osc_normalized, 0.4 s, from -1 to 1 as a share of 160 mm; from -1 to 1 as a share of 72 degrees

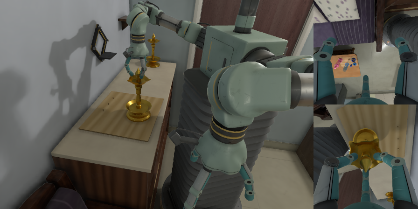R 396 -187 252, 0 0 -100, 26 -97 0, 45, tips 0 -30 147, 26 15 146, -27 15 147. L 358 446 253, 0 0 -100, 0 -100 0, 142, tips 0 82 147, 71 -41 147, -71 -41 147. Base. Camera 557 666 624, -25 -81 -53, -96 27 5

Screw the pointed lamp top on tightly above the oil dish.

[0.002, -0.006, 0.004, -0.001, 0.000, 0.666, 0.44, 0.000, 0.024, 0.000, -0.020, -0.012, 0.000, 0.024, -0.009, 0.000, 0.000, 0.000, 0.000, 0.000, 0.000, 0.000, -1.00, 0.000, 0.000, 0.000, 0.000, 0.000, 0.000, 0.000, 0.000, 0.000, 0.000, 0.000, 0.000]
